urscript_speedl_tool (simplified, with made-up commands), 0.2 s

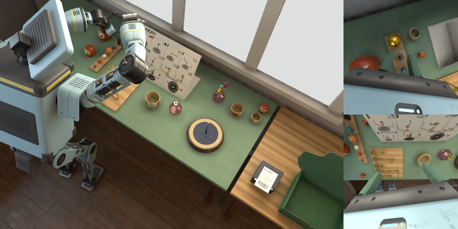R -174 1334 1089, -1 100 -1, 93 0 -37, 110. L -308 1541 1385, 41 89 19, 42 0 -91, 37. Base. Camera 1635, 2 88 47, 100 -2 0

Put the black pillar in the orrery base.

right: speedl(in_tool([0.000, 0.000, 0.000, 0.00, 0.00, 0.00]), a=5)
right: rq_move(0)
left: speedl(in_tool([-0.027, 0.001, 0.053, 0.00, 0.00, 0.00]), a=5)
left: rq_move(169)
set_base([0.000, 0.000, 0.00])
